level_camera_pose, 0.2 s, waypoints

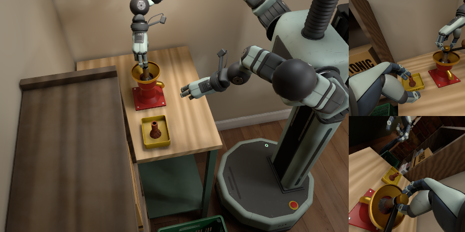R -129 827 919, 0 100 0, -5 0 -100, 21, tips 11 22 104, 20 57 105, 5 56 104, -9 34 53. L 44 809 750, -24 82 51, 91 1 41, 42, tips 13 -12 104, 20 -66 105, 5 -66 105, -9 -34 55. Base. Camera 1833, -1 78 62, 100 2 0
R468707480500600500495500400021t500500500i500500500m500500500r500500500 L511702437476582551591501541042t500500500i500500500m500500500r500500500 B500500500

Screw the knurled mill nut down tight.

R468707480500600500448500415006t504510498i499496500m500497500r500500498
